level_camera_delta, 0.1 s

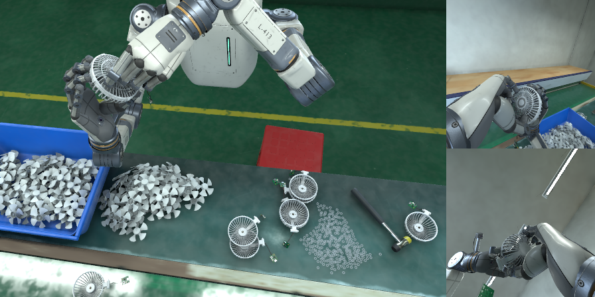R -215 425 397, 75 -66 2, -66 -74 9, 78, tips 14 4 125, 22 98 125, 4 97 125, -13 89 122, -28 91 108. L -201 407 397, -76 65 -5, 23 34 91, 37, tips 15 -11 112, 15 -82 113, 6 -44 75, -10 -40 66, -21 -39 60. Camera 1006, -4 86 51, 100 5 0

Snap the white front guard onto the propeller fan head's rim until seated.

R511494503499500501485t505554486i498466499m501482499r501497500l500500500 L491513502501501498499t501501501i501501501m500500500r501500500l500500500
